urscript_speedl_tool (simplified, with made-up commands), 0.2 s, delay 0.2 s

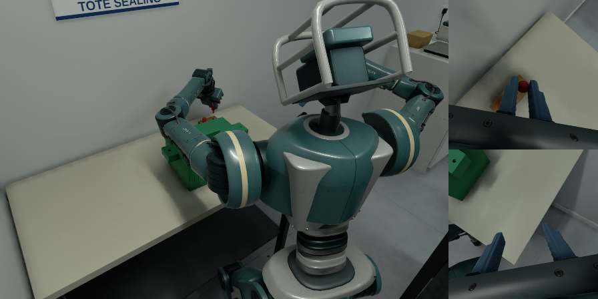R 323 565 1088, -50 86 8, 18 1 98, 60. L -30 666 1204, 19 84 51, 92 2 -39, 16. Base. Camera 763, 2 60 80, 100 -3 0

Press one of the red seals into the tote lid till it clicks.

right: speedl(in_tool([0.000, 0.000, 0.000, 0.00, 0.00, 0.00]), a=5)
right: rq_move(116)
left: speedl(in_tool([0.002, 0.074, -0.155, 0.02, 0.00, -0.04]), a=5)
left: rq_move(255)
set_base([0.000, 0.000, 0.00])
